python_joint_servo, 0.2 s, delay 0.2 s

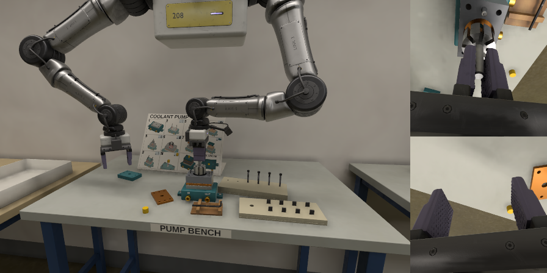R joints 18 62 -98 118 12 -56 52, 119 -301 990, 0 0 -100, -57 82 0, 72. L joints 22 17 -107 111 17 -88 15, 89 -3 1012, 0 -1 -100, 100 -2 0, 12. Torso joints 708. Base. Camera 817 111 1240, -97 -13 -21, -13 99 -1
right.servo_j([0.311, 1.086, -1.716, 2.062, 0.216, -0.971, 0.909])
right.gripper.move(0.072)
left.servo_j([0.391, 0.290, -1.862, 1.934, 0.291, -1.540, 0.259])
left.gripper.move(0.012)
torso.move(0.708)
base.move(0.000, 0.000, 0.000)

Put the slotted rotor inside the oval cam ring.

left.servo_j([0.386, 0.289, -1.863, 1.910, 0.287, -1.518, 0.254])
left.gripper.move(0.000)
